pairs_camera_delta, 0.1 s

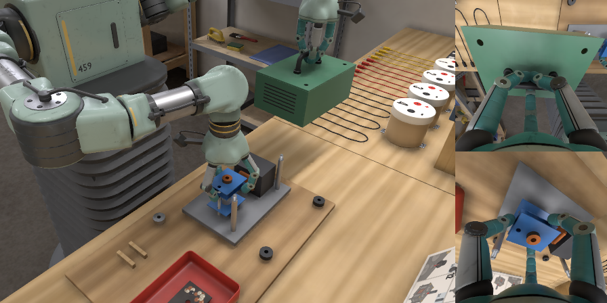R -4 73 791, 1 77 64, 61 -51 60, 62, tips 0 -38 146, 34 20 146, -35 20 146. L 199 -224 871, -2 80 60, -16 59 -79, 0, tips 0 4 146, 5 -5 146, -5 -4 147. Base. Camera 632, 2 -80 -60

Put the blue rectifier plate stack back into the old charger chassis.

R: position x=+0 y=+2 z=+0 rotation rx=+0.2 ry=+0.0 rz=-0.8 grip=-15 thumb thumb_x=+0 thumb_y=+1 thumb_z=-1 index index_x=-4 index_y=-1 index_z=-1 middle middle_x=+4 middle_y=-1 middle_z=-1 | L: position x=+0 y=-1 z=-1 grip=+48 thumb thumb_x=+0 thumb_y=-30 thumb_z=-23 index index_x=-34 index_y=+21 index_z=-36 middle middle_x=+36 middle_y=+22 middle_z=-38 | base forward=+0 left=+0 turn_left=+0.0
